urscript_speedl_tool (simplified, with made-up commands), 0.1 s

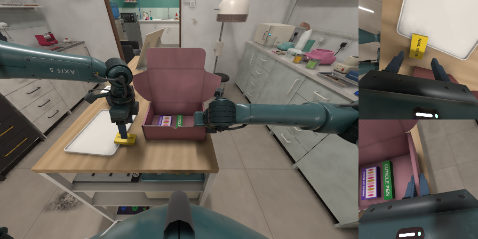R 105 355 383, 1 76 65, 100 1 -2, 9. L -194 336 337, -16 99 0, -5 -1 100, 70. Base. Head 0 41. Camera 1251, 0 66 75, 100 0 0

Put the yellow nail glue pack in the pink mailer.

right: speedl(in_tool([0.000, 0.000, 0.000, 0.00, 0.00, 0.00]), a=5)
right: rq_move(255)
left: speedl(in_tool([0.000, 0.001, 0.113, 0.00, 0.00, -0.03]), a=5)
left: rq_move(102)
set_base([0.000, 0.000, 0.00])
set_head([0.00, 0.00])
